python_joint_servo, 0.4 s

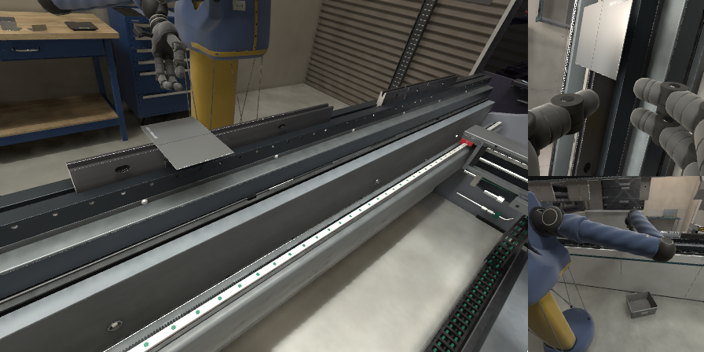R joints 143 104 -133 127 -50 -35 -85, 702 -644 1137, 85 -17 -51, -53 -14 -84, 30, tips 0 -27 176, 15 25 178, -15 25 178. Torso joints 722. Camera 1450 -978 1421, -57 57 -60, 62 77 14
arm.servo_j([2.500, 1.807, -2.317, 2.213, -0.869, -0.611, -1.480])
arm.gripper.move(0.030)
arm.move_thumb(0.000, -0.027, 0.176)
arm.move_index(0.015, 0.025, 0.178)
arm.move_middle(-0.015, 0.025, 0.178)
torso.move(0.722)

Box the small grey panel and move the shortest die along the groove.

arm.servo_j([2.386, 1.890, -2.254, 2.086, -0.653, -0.478, -1.533])
